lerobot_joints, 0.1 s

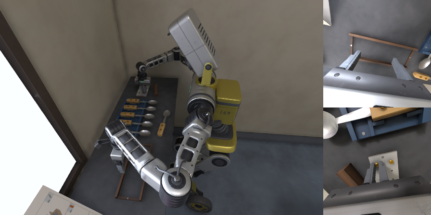R joints 87 51 -95 93 -92 83 -55, 478 -262 35, 0 0 -100, 99 12 0, 10. L joints 122 84 -116 119 -84 94 41, 344 370 122, 0 0 -100, 11 -99 0, 90. Torso joints 318. Base. Camera 68 722 792, 20 -72 -66, -97 -24 -3
{"right_j1.pos": 87.5, "right_j2.pos": 50.7, "right_j3.pos": -95.4, "right_j4.pos": 92.8, "right_j5.pos": -92.0, "right_j6.pos": 82.7, "right_j7.pos": -54.6, "right_grip.pos": 9, "left_j1.pos": 122.4, "left_j2.pos": 83.8, "left_j3.pos": -116.3, "left_j4.pos": 119.0, "left_j5.pos": -84.2, "left_j6.pos": 93.9, "left_j7.pos": 41.1, "left_grip.pos": 82, "t1.pos": 317.9, "forward.pos": 0.0, "left.pos": 0.0, "turn_left.pos": 0.0}

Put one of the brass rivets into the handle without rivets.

{"right_j1.pos": 87.9, "right_j2.pos": 50.7, "right_j3.pos": -95.2, "right_j4.pos": 93.0, "right_j5.pos": -91.7, "right_j6.pos": 83.2, "right_j7.pos": -54.6, "right_grip.pos": 0, "left_j1.pos": 122.4, "left_j2.pos": 83.8, "left_j3.pos": -116.3, "left_j4.pos": 119.0, "left_j5.pos": -84.2, "left_j6.pos": 93.9, "left_j7.pos": 41.1, "left_grip.pos": 82, "t1.pos": 318.0, "forward.pos": 0.1, "left.pos": 0.0, "turn_left.pos": 0.0}
